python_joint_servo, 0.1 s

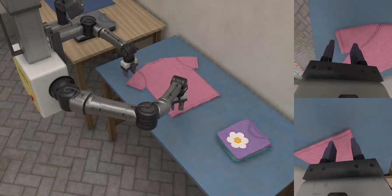R joints 90 56 -100 86 91 -79 -41, 572 -397 88, 2 0 -100, -94 33 -2, 42. L joints 86 15 -95 92 86 -84 -6, 506 -11 86, -1 0 -100, 99 11 -1, 45. Torso joints 244. Camera -249 -1253 1347, 41 57 -71, 82 -57 1
right.servo_j([1.576, 0.979, -1.751, 1.495, 1.580, -1.374, -0.722])
right.gripper.move(0.042)
left.servo_j([1.502, 0.256, -1.656, 1.610, 1.506, -1.469, -0.097])
left.gripper.move(0.045)
torso.move(0.244)

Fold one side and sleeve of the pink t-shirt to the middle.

right.servo_j([1.556, 0.964, -1.751, 1.499, 1.576, -1.364, -0.797])
left.servo_j([1.489, 0.245, -1.668, 1.600, 1.484, -1.454, -0.171])
